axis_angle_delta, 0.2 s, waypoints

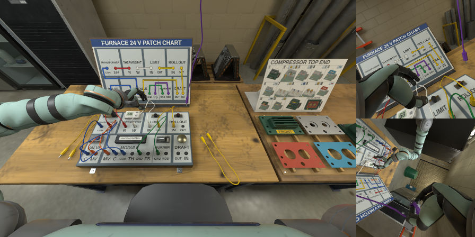R 515 -83 579, 78 42 -47, -48 88 0, 3, tips 16 27 91, 16 47 91, 5 38 53. L 472 149 209, 17 -35 -92, -98 -7 -16, 36, tips 13 -15 104, 20 -64 105, 5 -64 105. Base. Head 0 49. Camera 113 -1 585, 59 0 -80, 0 -100 0

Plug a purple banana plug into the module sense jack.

right position: -1.3 1.7 1.0; rotation: 0.00 0.01 1.00 5.0; gripper: 0.0; thumb: 0.1 0.7 -0.3; index: 0.1 -0.7 -0.3; middle: 0.0 0.0 0.0
left position: 0.0 0.1 0.0; rotation: -0.87 0.49 0.01 0.1; thumb: 0.0 0.1 0.0; middle: 0.0 0.0 0.0
base: 0.0 0.0 0.0
head: 0.1 -0.1
